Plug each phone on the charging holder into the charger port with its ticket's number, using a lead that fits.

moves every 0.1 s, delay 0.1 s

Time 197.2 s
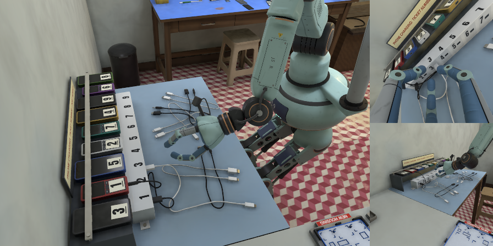C543 R487641382409540486533587536027t500479647i518511647m481510646e567549440

R500498500
hold
hold
hold
R505499497492506498500t500494499i505503500m496503500
R510497493483512495500t500485499i513507500m487508500
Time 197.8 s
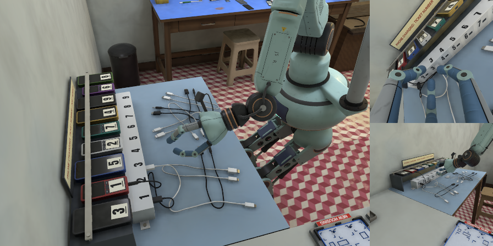C543 R488638382409540486533587536027t500479647i518511647m481510646e568547441

R513496490477516493500t500486500
R514497489474518493500t500491500m491505500
R515498489472520493500
R515499490473520492500
R515498490473521492500
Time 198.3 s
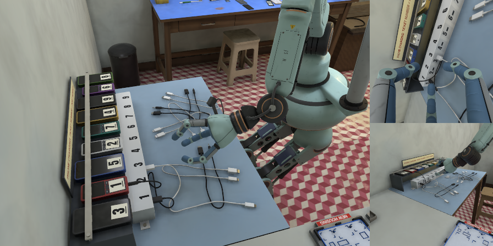C543 R494637378412547493547587486055t500464647i531518647m469518647e572547439

R515498489473522492500
R515500489474522493500
R514501490474522493500
R514501490475522492500
R514500490475523492500
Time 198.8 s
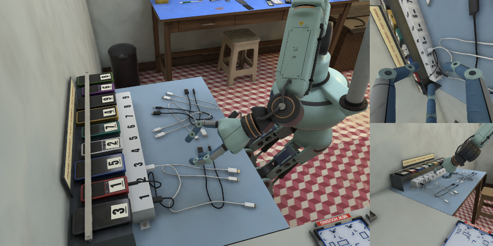C543 R503637372419558501541558429056t500464646i531518647m469518647e575547436

R514501490476524492500
R514502490477524492500
R514503490477524492500
R514503490478525492500
R514503490479526491500
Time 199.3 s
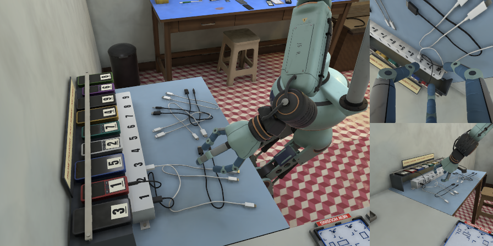C543 R511639367431572505507514401056t500464646i531518647m469518647e577548434

R514504490479526491500
R514505490480527491500
R514505490481528491500
R513506490482528490500
R513508491483529490500
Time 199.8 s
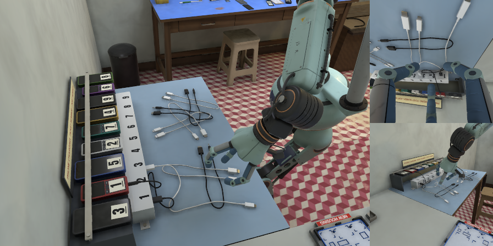C543 R520641362447585506457480412056t500464646i531518647m469518647e577550432

R513509491484529490500
R514511490485530489500
R514512490487530488500
R514514491488530488500
R514518491490531488500
